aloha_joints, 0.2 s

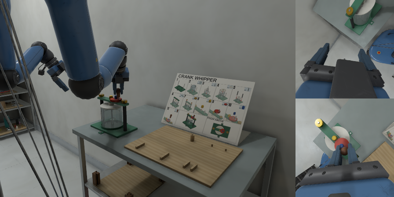R joints -30 9 103 10 -88 158, 489 59 209, 26 34 -90, 80 -60 0, 22. L joints 42 -12 125 34 -99 -99, 394 328 226, 50 -30 -81, -83 -44 -35, 94. Torso joints 837. Base. Camera -197 -711 453, 74 62 -27, 65 -76 0
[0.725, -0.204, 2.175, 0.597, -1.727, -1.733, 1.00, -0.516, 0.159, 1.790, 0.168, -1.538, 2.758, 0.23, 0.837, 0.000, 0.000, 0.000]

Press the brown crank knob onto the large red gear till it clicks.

[0.726, -0.205, 2.174, 0.597, -1.726, -1.735, 1.00, -0.515, 0.157, 1.789, 0.169, -1.537, 2.757, 0.42, 0.837, 0.000, 0.000, 0.000]
